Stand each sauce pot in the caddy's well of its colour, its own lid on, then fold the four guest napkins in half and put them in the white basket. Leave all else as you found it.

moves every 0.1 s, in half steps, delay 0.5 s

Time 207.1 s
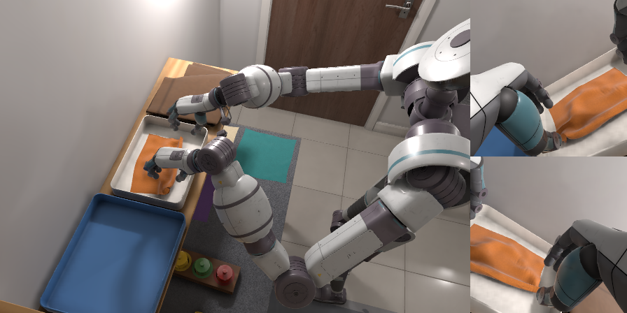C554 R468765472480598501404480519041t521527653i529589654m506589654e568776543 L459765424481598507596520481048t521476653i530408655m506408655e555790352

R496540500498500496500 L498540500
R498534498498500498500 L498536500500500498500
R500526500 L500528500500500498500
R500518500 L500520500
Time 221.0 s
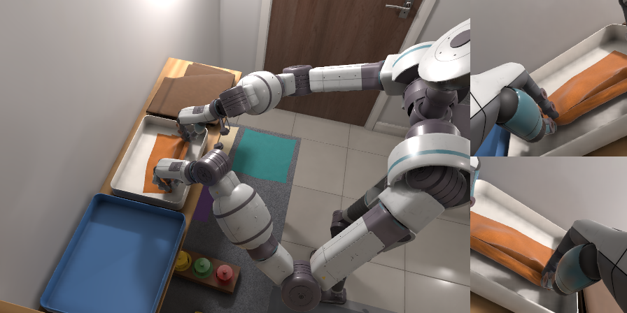C554 R470781474481598500404482522000t521550653i526563654m504561655e573781549 L459783426483598507596518478000t520453653i532437655m505440653e562797351

L498498500t501516500i498481500m501481501
L496498500498500498500t501520501i498479500m500477502
L496498502498500496500i499483500m500483502
L496496502t500506500i500493499m500492500
L496498502500500498500i500499500m500498500
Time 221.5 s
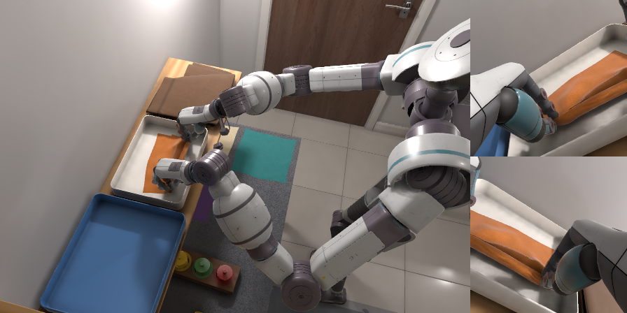C554 R470781474482598500404482522000t521550653i526563654m504561655e573781549 L458783426484598507596518478000t520452653i531436655m505438653e561797351

hold
hold
hold
L500496500498500498500
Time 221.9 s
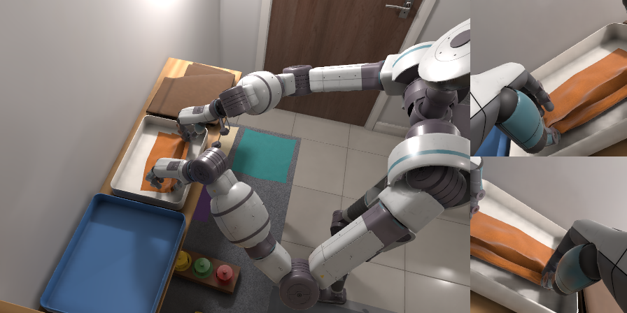C554 R470781474482598500404482522000t521550653i526563654m504561655e573781549 L458782426486599507596515478036t521470653i530414655m506414655e560796352

L498490500498500496500
L496480502498500496500
L494474501499500494500
L490472501499500492500
L482470502497500492500
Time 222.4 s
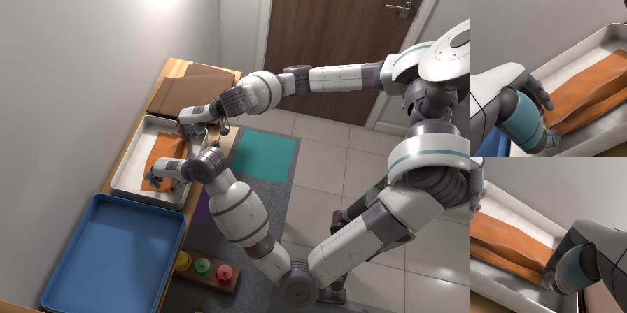C554 R470781474482598500404482522000t521550653i526563654m504561655e573781549 L457782426487599507596515478036t521470653i530414655m506413655e559796352

L474474501495500493500
L468480503494500495500
L468488503496500496500
L472492503496500498500
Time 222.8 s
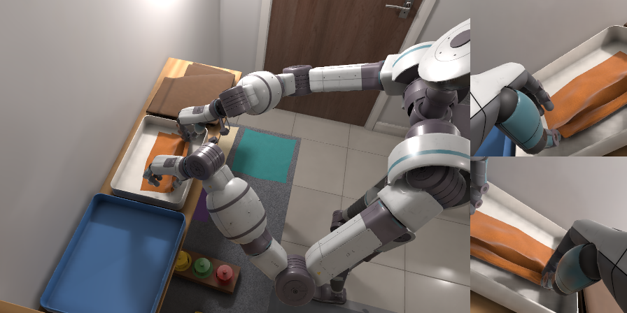C554 R470781474482598500404482522000t521550653i526563654m504561655e573781549 L457778426490599506597511478036t521470653i530414655m506413655e556793354

L480496502
L488498501
hold
hold
